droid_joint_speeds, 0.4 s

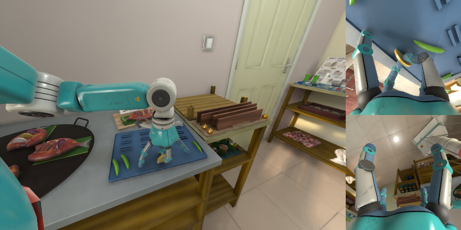R joints 90 102 -58 123 122 -104 -42, 301 -379 423, 0 0 -100, 0 100 0, 126, tips 0 -73 123, 72 0 123, 0 72 123, -72 0 123. L joints 25 47 -43 113 -129 95 114, 361 274 23, 0 1 -100, 48 88 1, 2, tips 0 9 121, 75 0 122, 0 -6 119, -82 0 119. Torso joints 529. Base. Head 40 27. Camera 146 59 332, 68 57 -45, 64 -77 0

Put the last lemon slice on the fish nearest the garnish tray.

[0.00, 0.00, 0.00, 0.00, 0.00, 0.00, 0.00, 0.00, 0.000, 0.000, 0.000, 0.000, 0.000, 0.000, 0.000, 0.000, 0.000, 0.000, 0.000, 0.000, -0.01, 0.00, 0.00, -0.01, -0.01, -0.01, -0.01, 1.00, 0.000, 0.005, 0.005, 0.008, 0.000, -0.004, 0.000, -0.007, 0.006, -0.004, 0.000, -0.003, 0.000, 0.000, 0.000, 0.000, 0.00, 0.00]
